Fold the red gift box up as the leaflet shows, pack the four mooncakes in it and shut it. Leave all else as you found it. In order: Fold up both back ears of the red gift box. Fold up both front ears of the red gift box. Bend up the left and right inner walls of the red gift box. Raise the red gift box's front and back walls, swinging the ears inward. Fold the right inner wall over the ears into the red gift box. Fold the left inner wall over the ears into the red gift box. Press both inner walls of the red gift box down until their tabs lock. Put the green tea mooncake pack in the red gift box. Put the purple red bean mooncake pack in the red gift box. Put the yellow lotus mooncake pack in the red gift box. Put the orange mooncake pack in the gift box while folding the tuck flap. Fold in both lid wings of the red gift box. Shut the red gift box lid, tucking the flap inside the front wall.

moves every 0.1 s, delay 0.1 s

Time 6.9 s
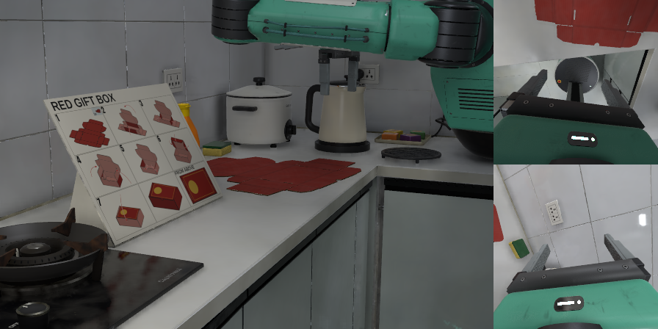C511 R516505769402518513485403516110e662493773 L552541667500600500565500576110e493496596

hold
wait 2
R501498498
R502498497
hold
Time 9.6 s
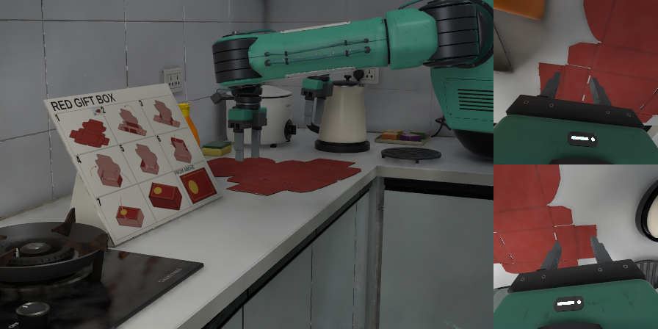C511 R546576753493600499554505584060e641510769 L495586689498600497558503581060e494519598

R466540500504501495500e451518476 L493524504
R474540499504500498500e463520479 L498521502
R486538498 L500516500500499500500
R495528499 L503512500
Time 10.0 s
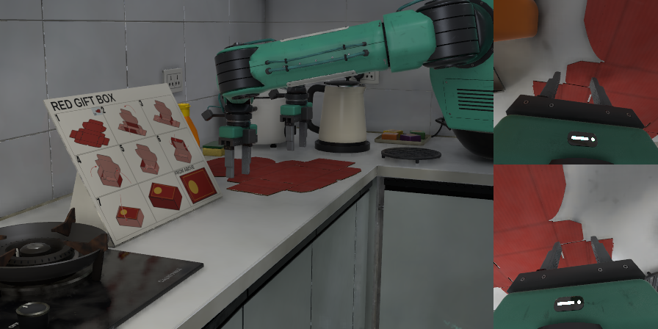C511 R534594752503600501558497582060e623517761 L490597691498600497558503581060e495524601

R500516500501500500500 L503509500
R500508500 L502510499
hold
hold
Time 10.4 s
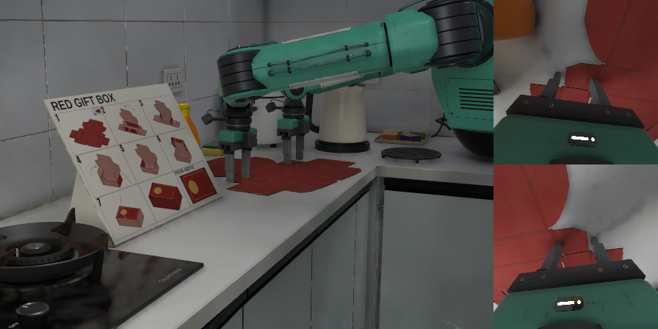C511 R533601751502600502558497582059e620522758 L491599692498600499557502582058e496525601

R505504502 L506507501498501500500
R510503503501501500500 L509504504498502501500
R515503504501502500500 L513504506
R518503505501502499500 L516504507498503500500
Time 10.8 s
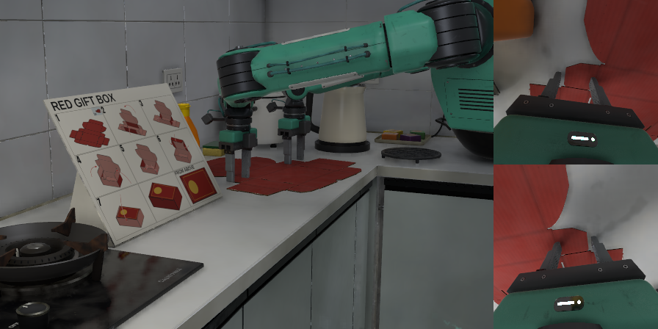C511 R533601751502600502558498581060e622522760 L491599692498600499558502582057e496525602

R518503505 L516504506e503500512
R515503504501501499500 L514504505499502500500
R510503502
R506503501
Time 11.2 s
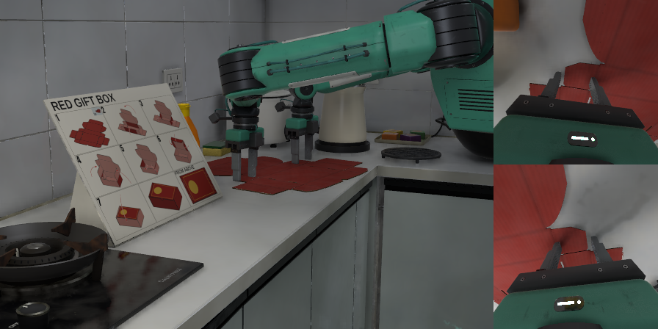C511 R539601753501600502561498579060e628522763 L495599695498600498560503580057e496525604

R506501501499499501500 L505502500501501498500
R507500502496499502500 L505501499503501496500
R505501502495499503500 L504502499505500496500
R503502500496500504500e505503502 L503503498505500497500
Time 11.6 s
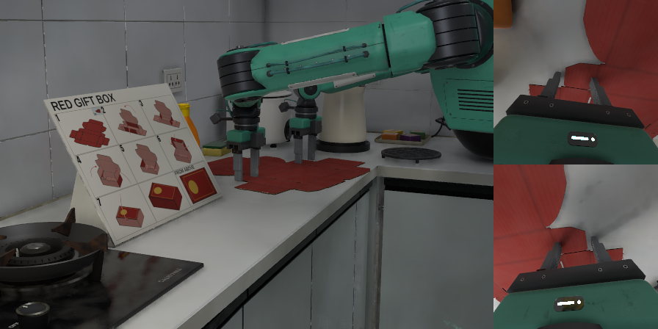C511 R542601754499600498561502579060e631522764 L497599695501600501561499580059e496526603

L502502498503500498500
hold
hold
R500501496499499500500 L504502501
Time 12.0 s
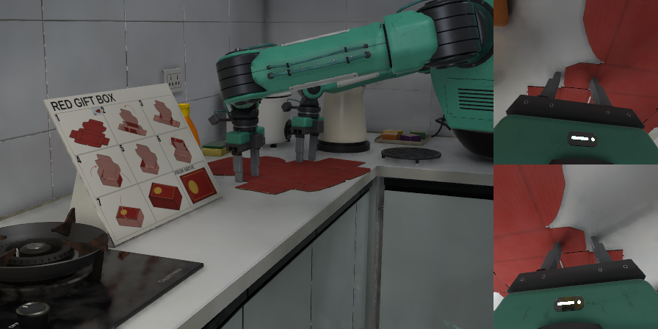C511 R542601754496600495560506579059e633522765 L497599695503600506560494579059e496527600

R498500492 L507501504500499499500
R496500490499499500500 L508501505
R496499492 L508500505
R498497495 L506497503
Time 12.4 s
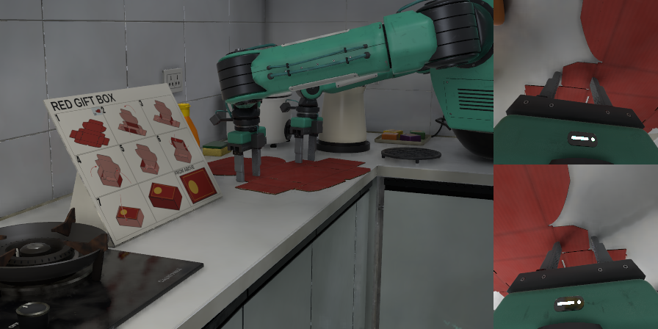C511 R541601752497600495559506580060e632522764 L498599696503600505560494580061e496527602

R499493497 L505494502
R499488496 L504489503
R498485495 L505485503
R497483494497500503500 L506482505503500497500
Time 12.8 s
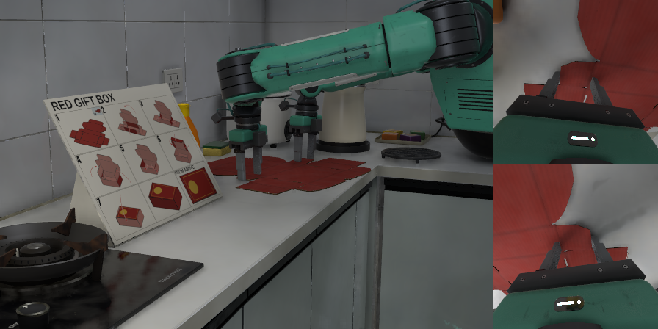C511 R541599751497600495560506580061e632521764 L499598697503600505559494580061e496526602

R495480492494500505500 L506480507506500495500
R494479490491500507500 L508479509509500494500
R492479488489499508500 L510479511511500492500
R491481486488499509500e508503503 L511481513513500490500e499503491
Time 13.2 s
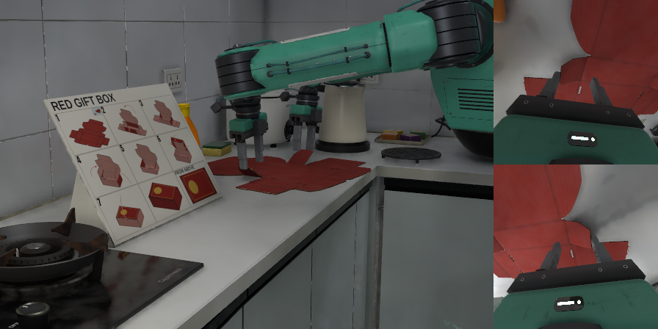C511 R539591749491599488559515579061e634520766 L500590699508599512559486580061e495525599

R489483484487500510500e507505502 L512484515514500490500
R488487483486500511500 L513487517514500490500
R488491483486500510500 L515491518514500490500
R488498483487500509500 L514498518513500490500
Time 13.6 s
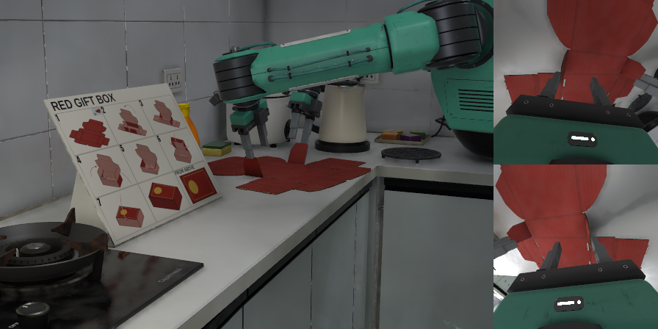C511 R534584743478593470555537575060e638522767 L505582705522593530555463575060e495527595

R488504483489500509500 L513505516511500491500
R490511486492500507500 L511512513508500493500
R492515489494500504500 L509516510506500496500
R495511492 L506511506503500498500
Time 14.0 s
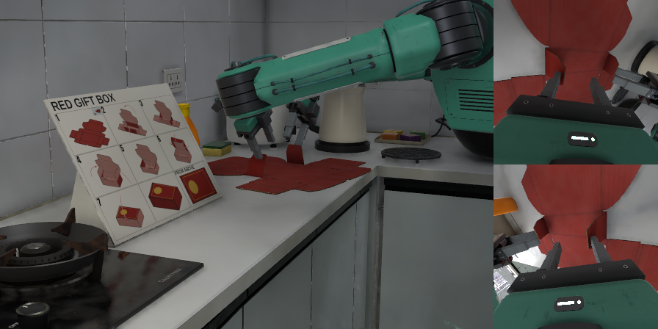C511 R529585736468584456550555567060e639530766 L510583712533584544550446568060e496534594

R499508495 L505508503
hold
R502501501501500500500 L500501498499500501500
R507498510507500496500 L493498489494500505500
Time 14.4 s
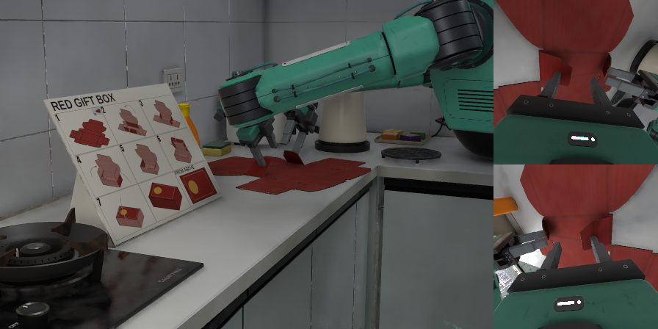C511 R528589734466582454549557566059e639533765 L512588714534582546549443566059e498537595

R515497518512500491500e496479504 L487497479489500509500e494480502
R522502524514500489500e499478505 L483502471486500511500e494479500
R528509523514500490500e504485505 L486508466486500510500e496486496
R538510509513500491500 L503509461487501509500e496490489
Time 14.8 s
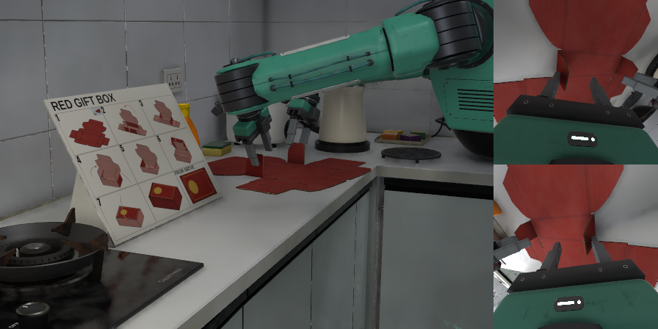C511 R534590741476591467554541573060e639526766 L506588706524591533554459573060e495530594

R547507493511500492500 L520506458489500508500e496492483
R553506483509500493500 L531505455491500507500e497495482
R553505480508500494500 L536505454491500506500e498497483
R550506478507500494500 L536506459492500505500e499499487
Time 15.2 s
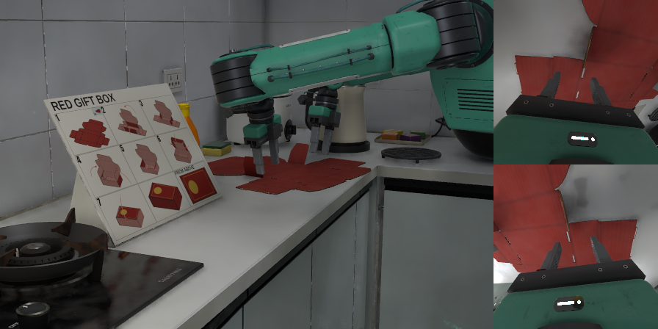C511 R553594741487598483558521579060e649521770 L512592688512598517558479579060e493526586

R546509477506500494500 L536508463493501504500e500501491
R540512475505500496500 L536511469495501503500e501504495
R533514475503500497500 L533513476497500502500e501506498
R519513484 L521513485498500501500e502508501
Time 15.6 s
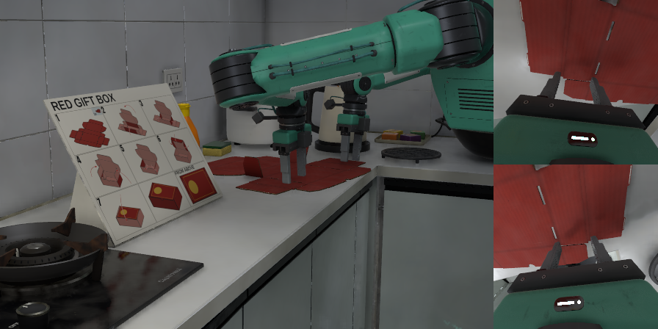C511 R573597731495600493559509580060e658520772 L528596671505600507560491580060e493526581

R507510494 L508511494
R501505498500500500500
L500502500
hold
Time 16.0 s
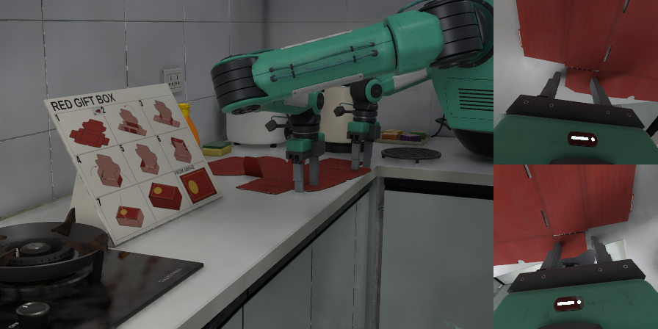C511 R578601727496600495559507580060e659521772 L533600667504600505560493580059e494529581

hold
R499502495 L504502503
R497500492 L507501506
R496500491 L508501508
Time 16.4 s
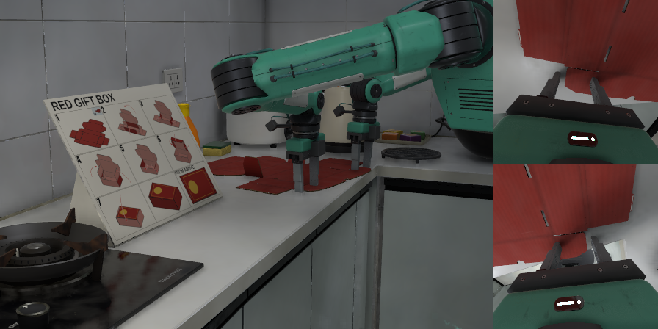C511 R578601727496600495559506580061e658522772 L534600668503600505559494580061e494529582

R496499493 L507500507
R498497495 L505497504
R499493497 L503494503
R498488496 L503489503
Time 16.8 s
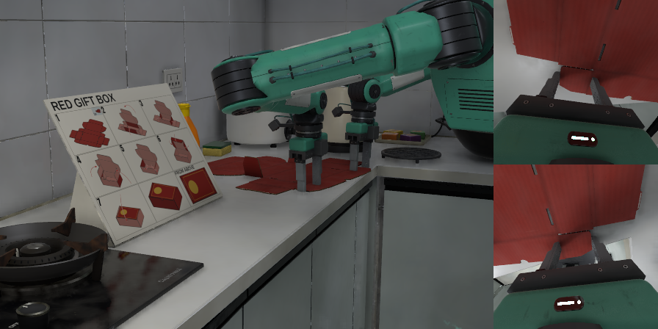C511 R577601724497600495560506580062e656522772 L535600669503600504560495580062e494529584

R497486495 L504486504
R496483494497500502500 L505483505504500497500
R495481492494499505500 L506481507506500495500
R494480490491499507500 L507480510509500493500
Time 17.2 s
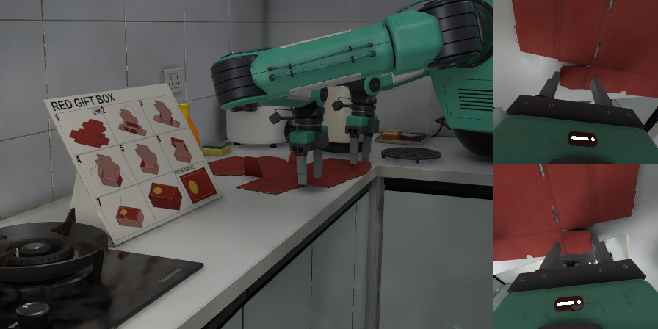C511 R576596724496600494560507580062e657520772 L536594670504600506559493580062e494527584

R492480488489500508500 L509479512512500492500
R490481486487500509500 L510481514513500491500
R489484485486500510500 L511484515513500490500e500503486
R488487483486500511500 L513487517514500489500e501506487
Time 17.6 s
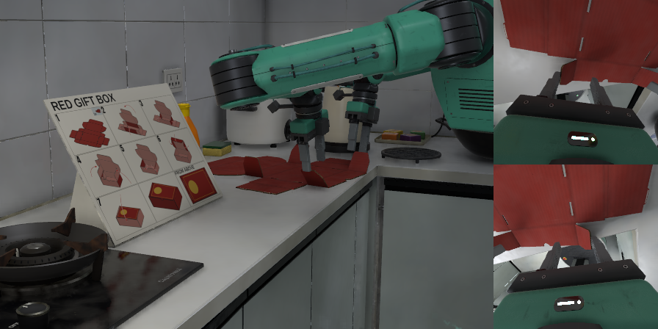C511 R573587719485597480558525578060e662519773 L539586674515597520558475578061e493527579

R488491482487500510500 L513492518514500490500e503511491
R488498482487500509500 L514498518513500491500e504516493
R488503483488500509500 L513505517512500491500e505517495
R490510486491500506500 L511512513509500493500
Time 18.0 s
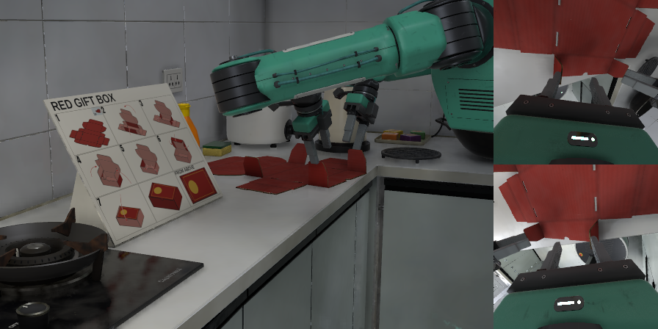C511 R568582712472588462552548571058e666523772 L545581682528588538553453571058e494530575

R492514489494500504500 L508514510506500495500
R495511492 L505511507
R498509495e497503500 L504509503
R500506497 L503505501
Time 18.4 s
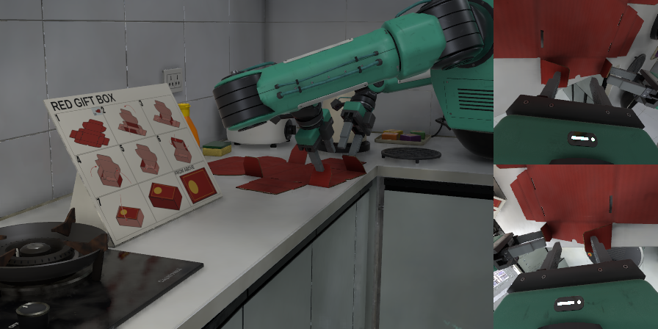C511 R564588708466582454549557566059e666529771 L548586687534582546549443566059e496536574

R501501501501500500500 L500501498499500501500
R508496510506500496500 L493496490495500504500
R514494520511500492500 L485494481489500508500
R516500525513500490500 L480500477487500510500
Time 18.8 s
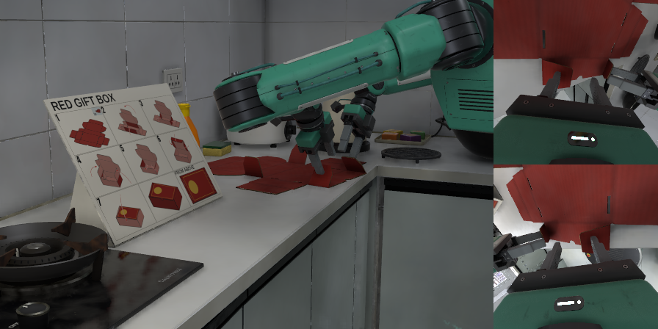C511 R565589709468585457550553568059e665527772 L547587685532585543550447568059e496536575

R513508527514500490500 L478508479487500510500e496485505
R501510531513500490500 L470510489487500510500
R490508535512500491500 L463508499488500509500
R489508538510500493500e481492499 L460508499489500507500
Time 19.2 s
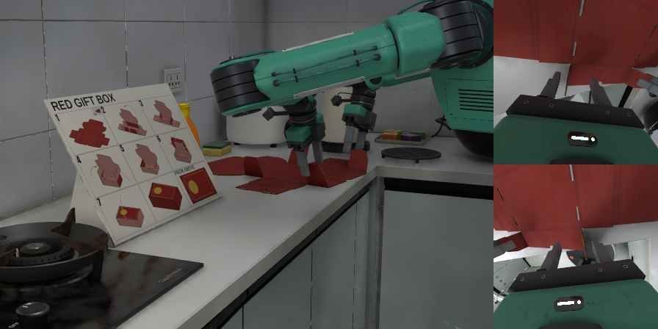C511 R570591722482595475557531576060e663522772 L536590677518595525557469576060e494529577

R493507542509500494500e486492499 L458507493491500507500
R501506545508500495500e496495500 L458507485493500506500
R509508545507500495500e504497501 L459508478494500505500
R512511539506500497500e507500501 L466511477495500504500
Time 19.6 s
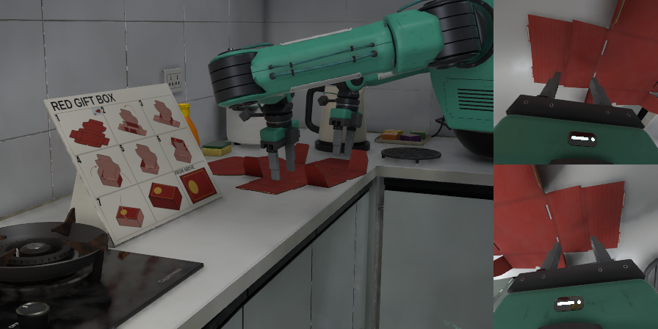C511 R567595740492599488559514580060e658519772 L517593675509599511559486580060e493525578

R510513531504500498500e504503500 L474513481496500503500
R506513517e500505499 L486513489
R503511505 L495510495
R502506500501500500500 L500506498
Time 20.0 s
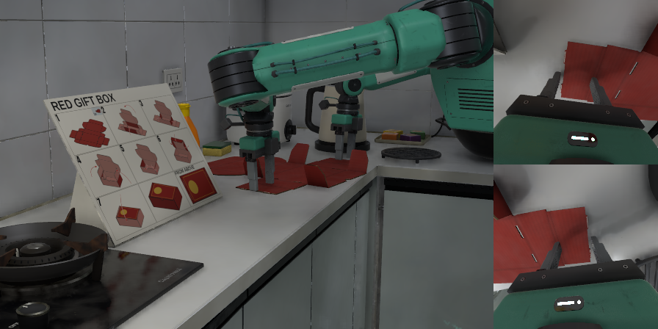C511 R571600754496600494559508580060e661519773 L505599667505600505559493580060e493525573

R501502499
hold
hold
R499501496 L503502503500501500500
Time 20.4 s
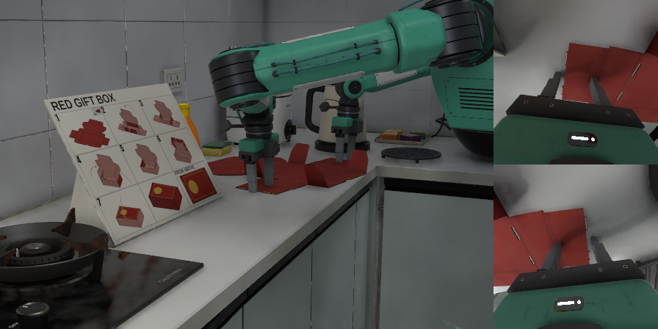C511 R571601754496600495559507580059e661520772 L505599667504600505559493580059e493525573

R498500493499501500500 L505501506
R497500491 L506501508
R496499491 L506500507
R497497493 L505497505
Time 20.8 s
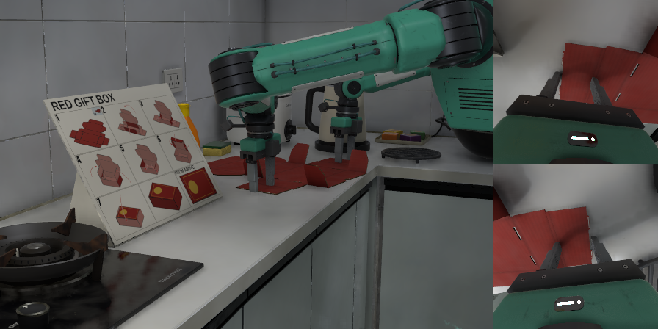C511 R570601753497600495560506580060e659520772 L506600668503600504560495580061e493525576

R498493495 L504494503
R498489495 L504489503
R497486494 L505486504502500498500
R496484492497500503500 L507484506504500497500
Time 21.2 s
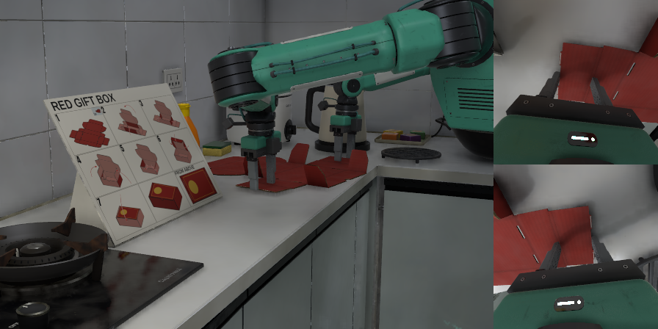C511 R570599752497600495560506580062e659519772 L506598669503600504560495580062e493525576

R495482490494500505500 L508482508507501496500
R493481488491500507500 L509481510509501493507
R491481486489499509507 L511481513512500491500
R490483484487499510500e510502501 L512483515514500490500
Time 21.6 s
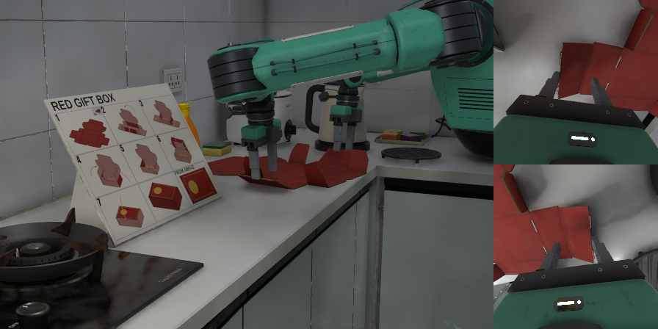C511 R568592750492599489560514579062e662518773 L508590671508599511560487579063e493523573

R489486483485500511500e509505500 L514486516515500489500e501504489
R488489482485500511500 L515490518515500489500e502507491
R488493481485500510500 L515493518514500489500
R489497483486500510510 L514498516514501489510
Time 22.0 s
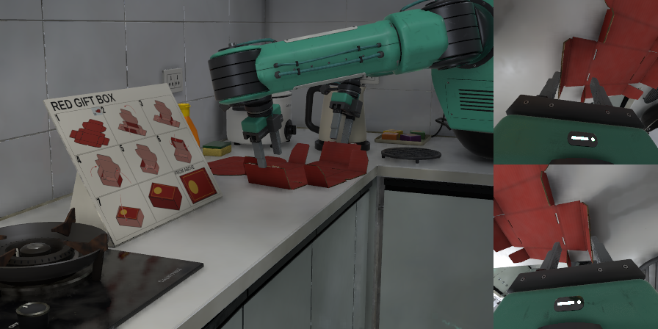C511 R564584744478593471556536575060e667519773 L512583677521593529556464575060e493524568

R491501486488500509500 L511502512512500491500
R494507490492500506491 L507507508507500494500
R497511494497500501500 L505513504502500497491
R501513499504500496500 L501516499495500502500
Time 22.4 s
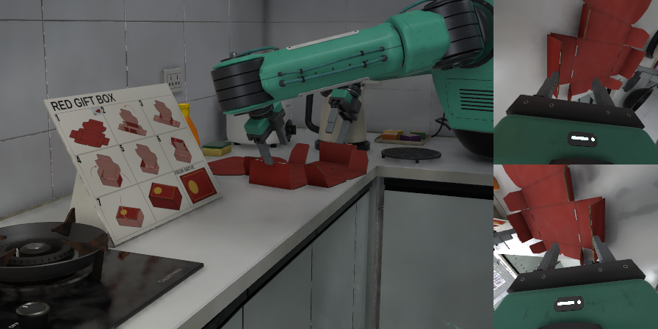C511 R560582739468585457550553568060e669523773 L516580682531585543551447567067e494528566

R503508502510500493500 L499508496490500507500
R506507503513500491500 L499507493487501510500
R505509503513500491500 L499508494488501510500
R502506502508500494500 L499505497493500506500
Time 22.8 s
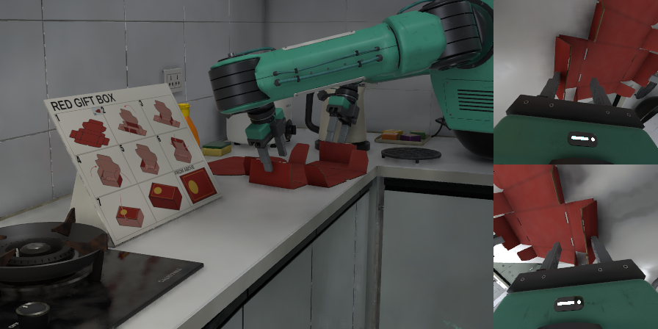C511 R561588740477592468555539574060e664522773 L515586681524592531555461574060e494527571

hold
hold
L501499500500500500500
R501499500
